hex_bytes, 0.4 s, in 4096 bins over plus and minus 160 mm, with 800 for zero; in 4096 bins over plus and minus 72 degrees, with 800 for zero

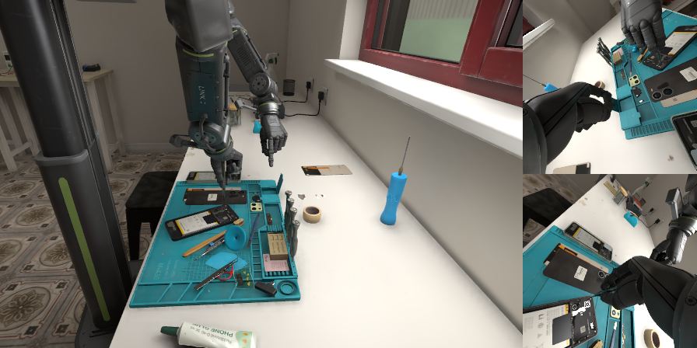R -88 349 641, 1 100 -3, 22 3 97, 3, tips 12 32 104, 20 47 106, 5 48 105, -8 34 52, -18 34 47. L 26 338 781, -6 100 -1, -38 -1 92, 0, tips 28 -65 79, 24 -89 104, 5 -33 54, -8 -32 49, -18 -31 46. Base. Camera 1180, 1 45 89, 100 -2 0

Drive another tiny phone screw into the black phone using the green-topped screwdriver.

7E67FD80B7F67D330FFFF800800800800800800800800800800800800800800800800800800800800800FFF800800800800800800800800800800800800800800800800800800
